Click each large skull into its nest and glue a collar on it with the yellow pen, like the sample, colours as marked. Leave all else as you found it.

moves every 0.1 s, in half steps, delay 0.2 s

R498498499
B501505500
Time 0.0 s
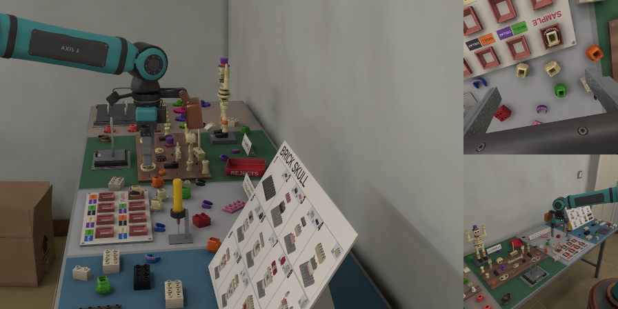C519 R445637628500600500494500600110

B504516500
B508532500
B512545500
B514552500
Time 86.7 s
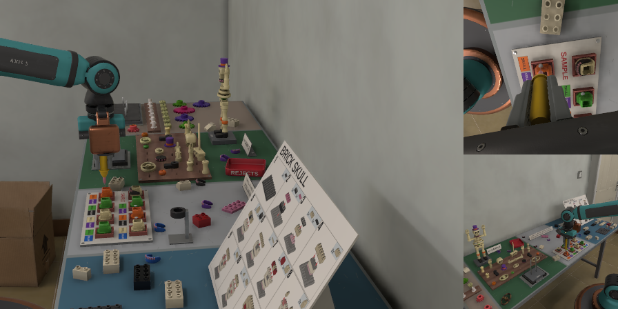C519 R416647635500600500597500523018

R497468501
R498456499
R499454497
R500464485
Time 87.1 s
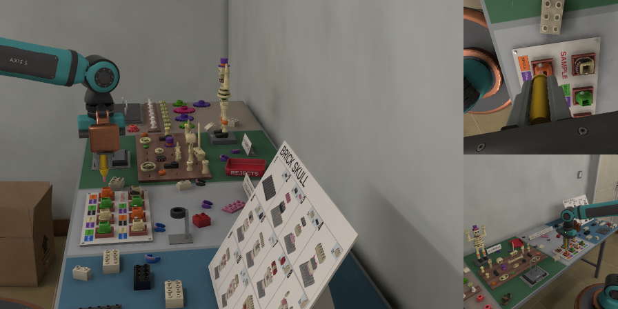C519 R416645635500600500597500523018

R502478473
R503492465
R503502465
R501516477
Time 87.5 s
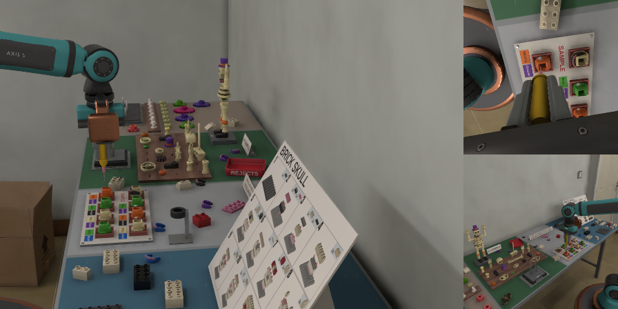C519 R416639632500600500597500523018

R500528492
R498536499
R499538504
R497528501
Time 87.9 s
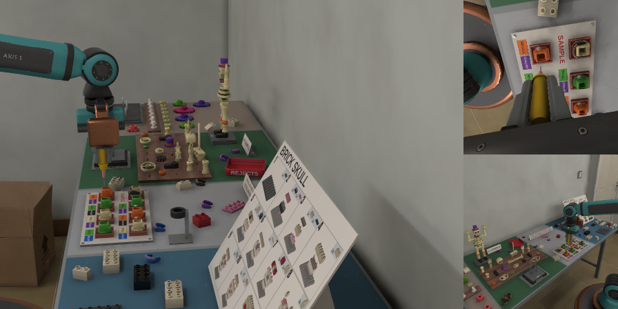C519 R417642628500600500597500523018

R497518501
hold
hold
hold
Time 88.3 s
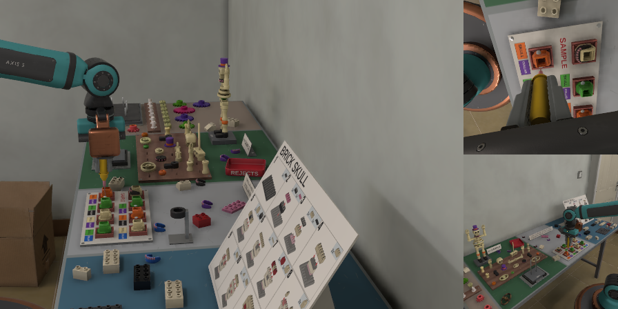C519 R416647629500600500597500523018

R498478499
R498456499
R501430498
R507418492
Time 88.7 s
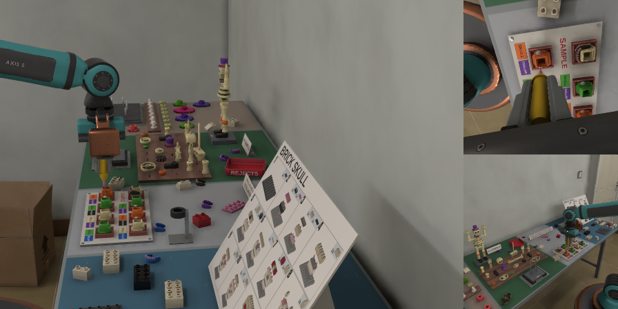C519 R417645629500600500597500523018

R532428464
R561446433
R587468404
R600480389
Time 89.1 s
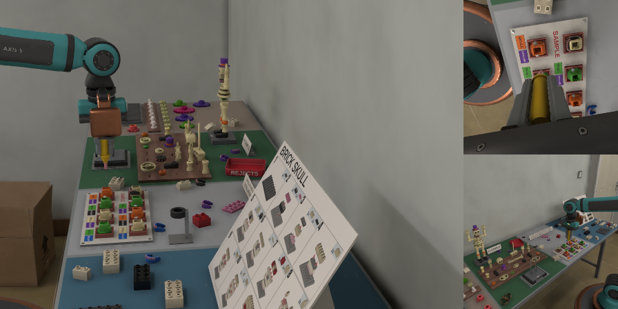C519 R421633624500600500597500523018

R607488380
R610492377
R610496377
R610498377
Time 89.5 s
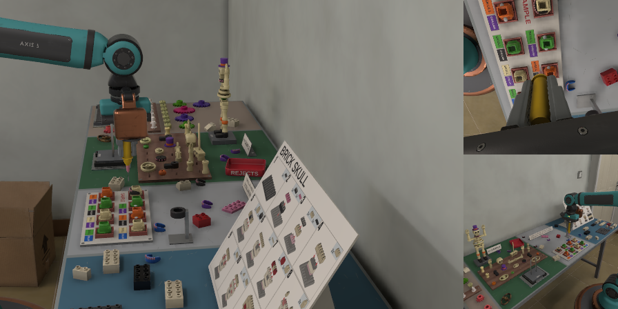C519 R439630605499600501597501524018

R604498382
R598500388
R579500409
R559500432
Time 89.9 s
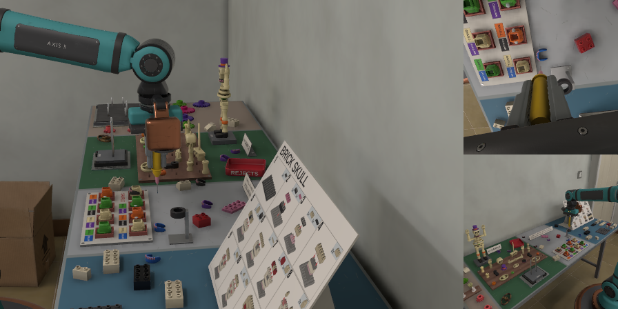C519 R458630585499600500597500523018

R533498462
hold
hold
hold
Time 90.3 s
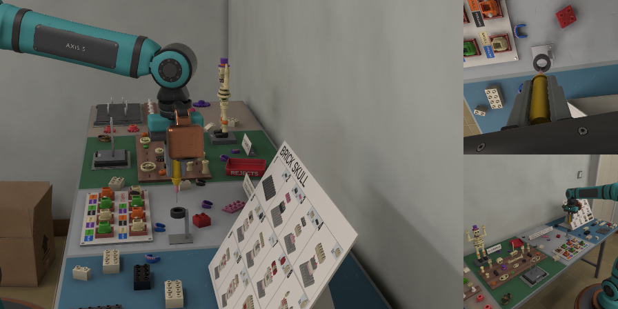C519 R466630576500600500597500523018

R499516502
R499534502
R499556502
R498568499
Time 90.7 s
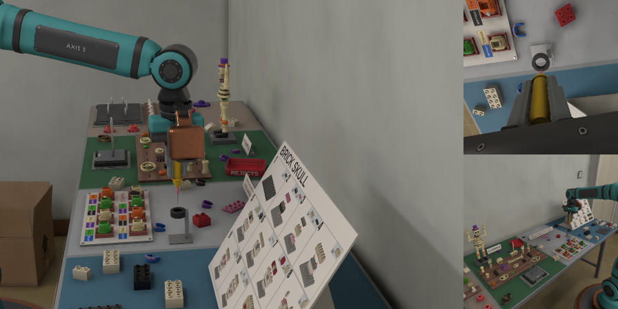C519 R466632576500600500597500523018

R498568499
R498560499
R497546501
R497536501
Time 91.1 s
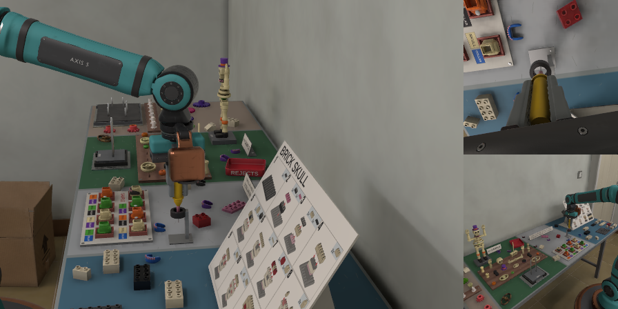C519 R466644576500600500597500523018

R497520501
hold
hold
R498502499500500500522
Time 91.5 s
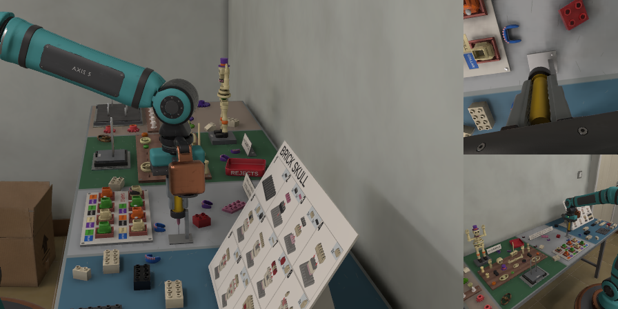C519 R466648576500600500597500523018

hold
R497500501
R497496501
R497492501
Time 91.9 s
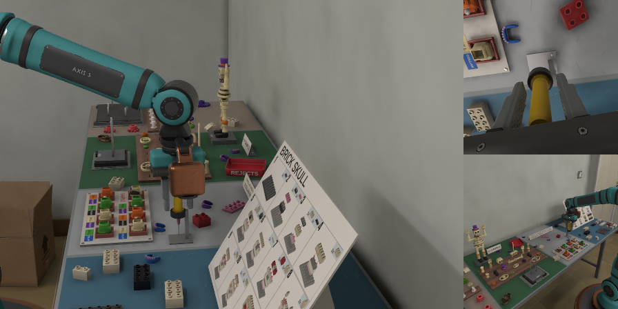C519 R466649576500600500597500523040

R498476499
R498456499
R498430499
R499414502
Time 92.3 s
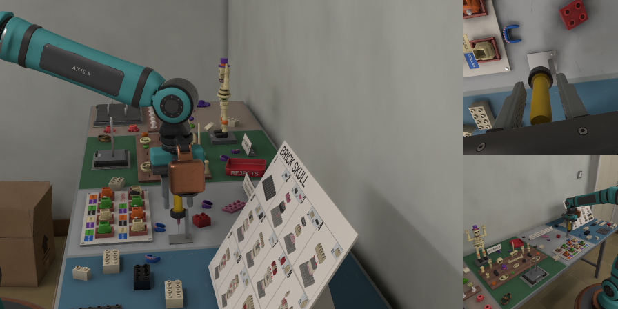C519 R466646576500600500597500523040

R499404502
R503406509
R522430538499496497500
R544460574498490493500
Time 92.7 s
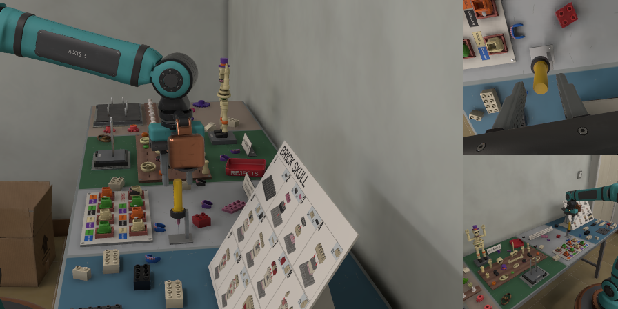C519 R466631576500600500597500523040

R567484609494478486500
R580494628490468480500
R585496638485458474500
R588496641484454472500
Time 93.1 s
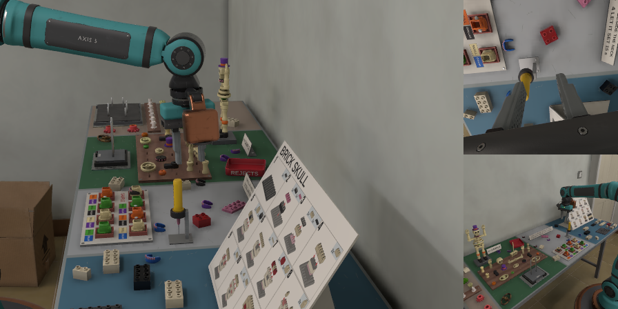C519 R476626592507600496594495534040

R588498641482452471500
R589500639479454473500
R589508639477454472500
R587522638475454473500
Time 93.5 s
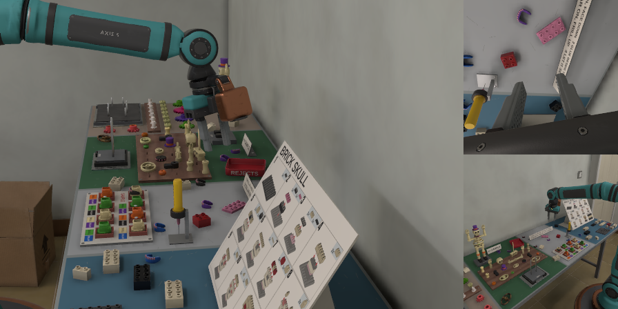C519 R491625616524596489580487559040

R584540633472454475500
R580558626472456475500
R575580616470458476500
R570596606469458478500
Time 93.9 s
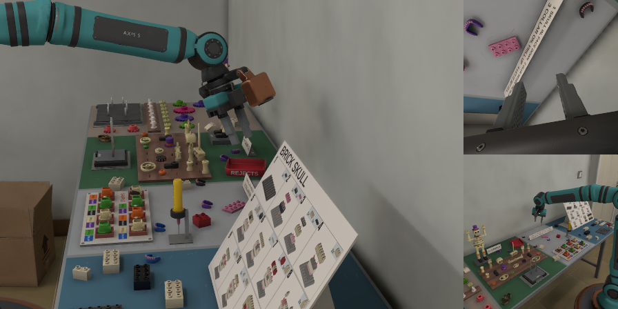C519 R506631639542589483559488580040

R559608592471464480500
R549610578474470483500
R536596559483480488500
R525572541
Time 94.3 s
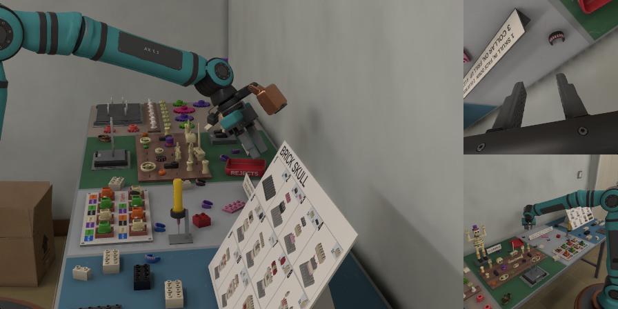C519 R517649656556580478540498592040

R512540521497496497500
hold
hold
hold
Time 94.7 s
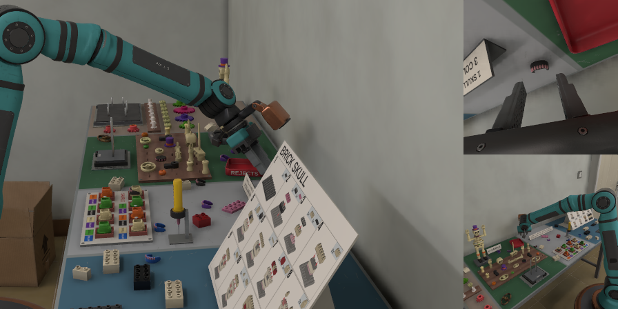C519 R520659662559577477535501594040

hold
hold
hold
R499496496
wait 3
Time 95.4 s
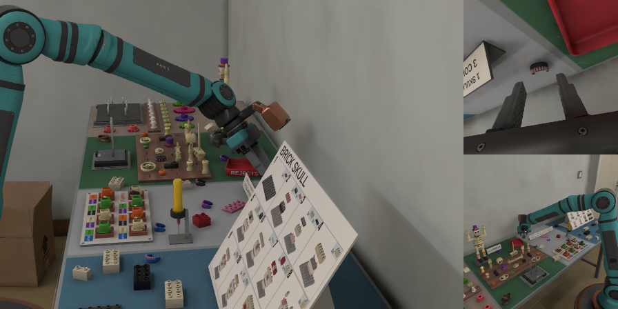C519 R520659661559577477535501594040

hold
R506508495
R515518492502500501500
R522528490
R524528491
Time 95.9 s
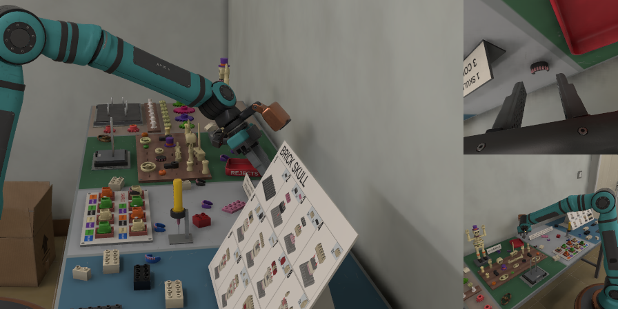C519 R521660661559578477535500594040

R519526491
R518522491
hold
hold
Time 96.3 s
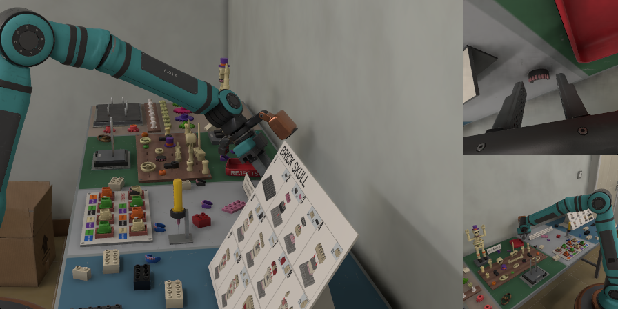C519 R525665660559578478535500594040

R499498497
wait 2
R499498497500500500497
hold
R498496499500500500497
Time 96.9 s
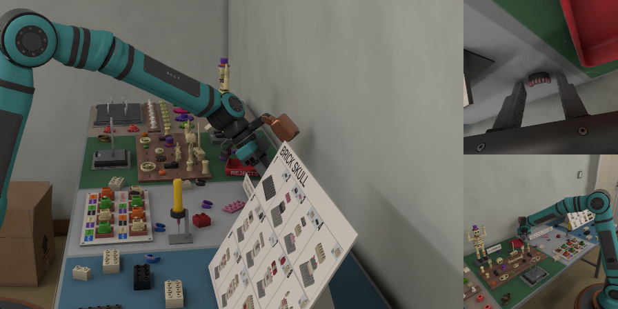C519 R526666659559578478535500594040

R498496499
R498496499500500500497
hold
R499498497500500500497
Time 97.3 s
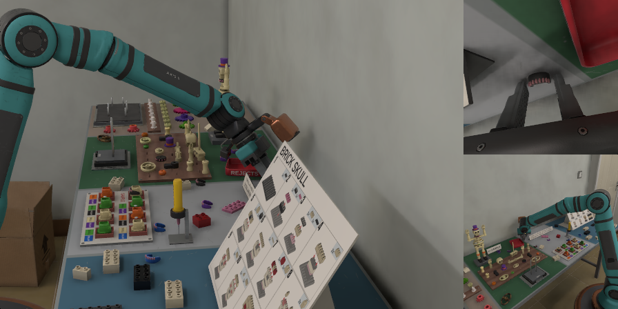C519 R526666659559578478535500594031

hold
R499496497501500498497
hold
R499486497502500501497
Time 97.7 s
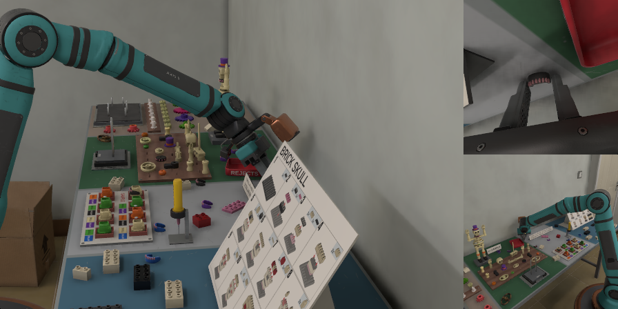C519 R526666659559578478535500594029

R498470499502500501497
R491442495500498500497
R478418491500498500497
R449406482500494500497
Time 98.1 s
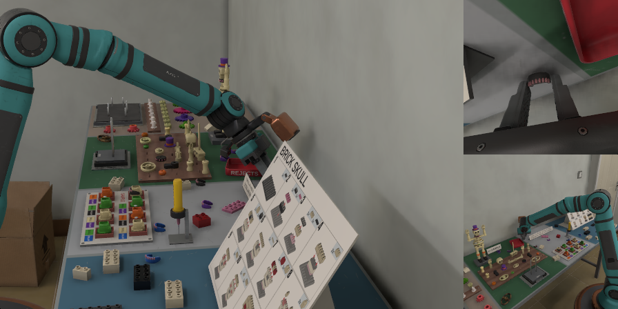C519 R526663659559578478535500594028

R415414471501488503497
R385436464501484503497
R367464456501480503497
R360486452499480502497
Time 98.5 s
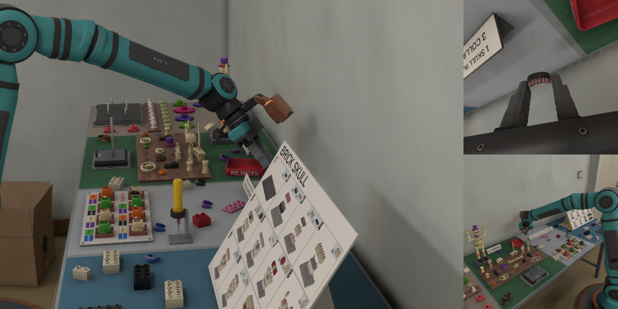C519 R516649656559578481531500595028

R359498443499478502497
R362500438501478503500
R365500428501478503497
R371498422502478501497
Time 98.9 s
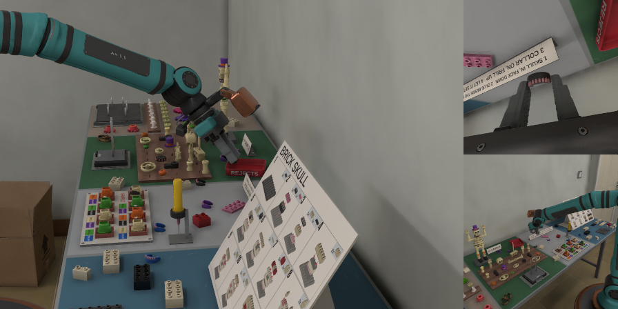C519 R493646647561579489518500598028

R376498415500478500500
R383498407500478500500
R387498400500478500500
R393498393501480498500
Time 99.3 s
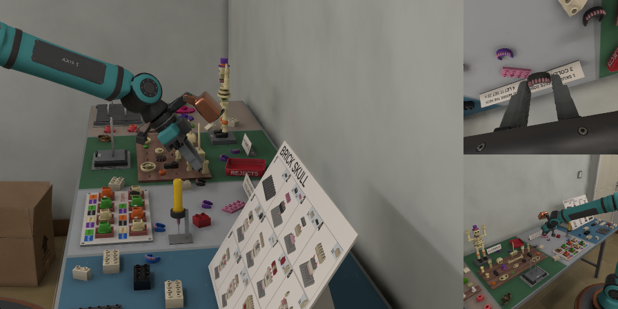C519 R471647634562579497505500600028

R399500389501480498500
R409510390499480497500
R417526397499484497500
R434540416498488499500
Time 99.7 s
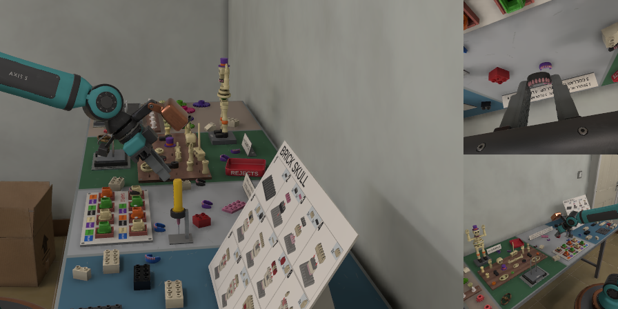C519 R453647615562578506492499600028

R451546443
R472538468497498501497
R488522486498500499497
R495508494498500499497
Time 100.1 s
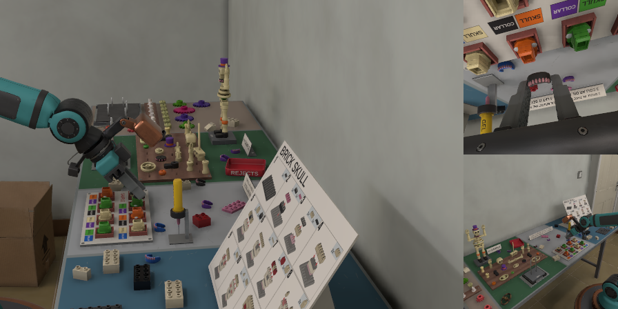C519 R442653601562578510485499599028

R499500497500500500497
hold
hold
hold
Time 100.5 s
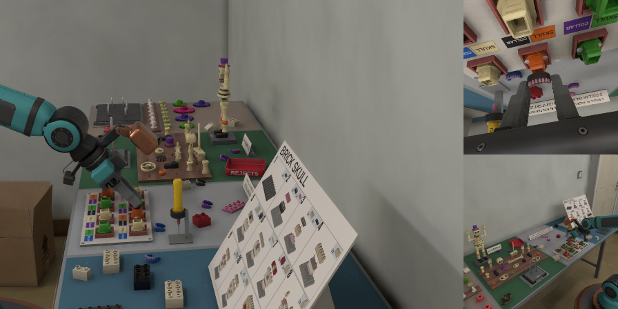C519 R441655600562578510485500599028

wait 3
R499500502
hold
R499500502
hold
hold
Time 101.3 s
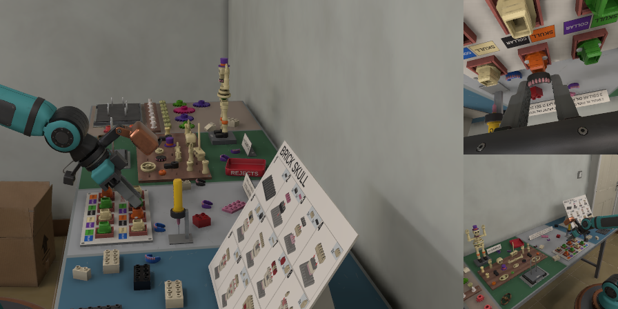C519 R441655600562578510485499599028

R498508499498498499500
R496518501497496501500
R496526501
R497528501500498500497
R500524500500498500497
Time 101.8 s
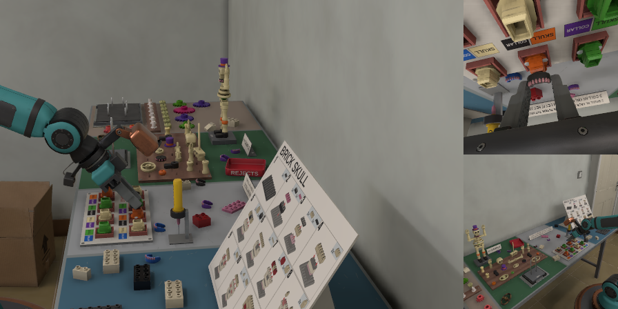C519 R441657600562578510484500599028

R502520501
R500512500
hold
hold
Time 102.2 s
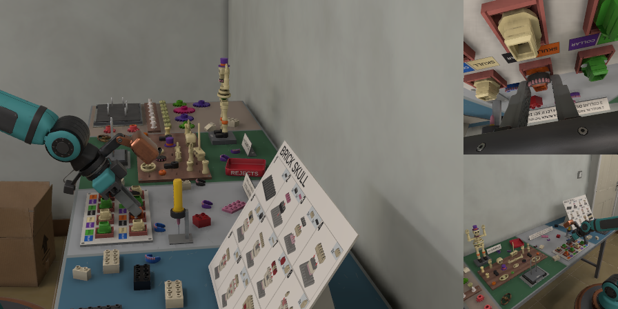C519 R441662600562578510483501599028

R498500499500500500512
hold
hold
hold
